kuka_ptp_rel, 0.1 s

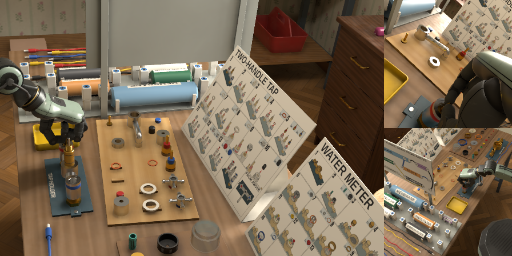R joints -31 -13 119 -9 -66 13, 443 209 80, 6 2 -100, 94 32 6, 0, tips 22 44 128, 25 64 130, 8 54 76, -14 51 67. Torso joints 757. Base. Camera 620 -978 929, 10 83 -55, 99 -6 9

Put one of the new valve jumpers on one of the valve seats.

PTP_REL {A1 0.00, A2 -0.02, A3 -0.16, A4 -0.01, A5 0.17, A6 0.03}
